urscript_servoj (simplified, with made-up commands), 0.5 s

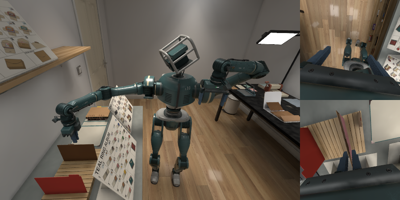R joints 87 67 -76 55 -97 99 -112, 473 -591 1051, 0 1 -100, -99 -16 0, 12. L joints 152 42 -111 112 139 -97 64, 313 163 1269, 0 0 -100, 0 -100 0, 110. Torso joints 442. Base. Camera 990 -108 1649, -86 -9 -50, -11 99 2
right: servoj([1.5209, 1.1762, -1.3217, 0.9624, -1.6900, 1.7264, -1.9603])
right: rq_move(226)
left: servoj([2.6491, 0.7377, -1.9318, 1.9502, 2.4253, -1.6882, 1.1181])
left: rq_move(0)
set_torso([0.442])
set_base([0.000, 0.000, 0.0000])

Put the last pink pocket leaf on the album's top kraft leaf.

right: servoj([1.4555, 1.1412, -1.3307, 0.8966, -1.6833, 1.6409, -1.9900])
set_base([0.000, 0.000, -0.0001])
